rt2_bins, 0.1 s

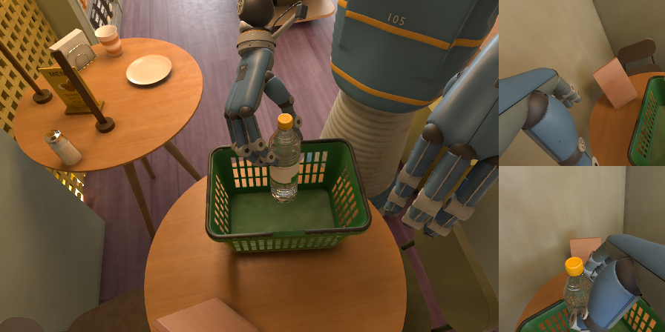R 734 -3 418, 5 64 -77, 100 -6 2, 66, tips 27 29 198, 37 121 200, 7 120 200, -22 115 194. L 726 271 555, 0 0 -100, -100 0 0, 154, tips 27 17 196, 37 -167 198, 7 -168 200, -22 -169 194. Camera 1107 243 994, -40 -39 -83, -62 78 -7

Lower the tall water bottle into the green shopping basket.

0 128 127 109 128 127 132 171 128 128 128 128 128 128 128 128 128 128 128 128 129 127 128 128 128 128 0 128 128 128 128 128 128 128 128 128 128 128 128
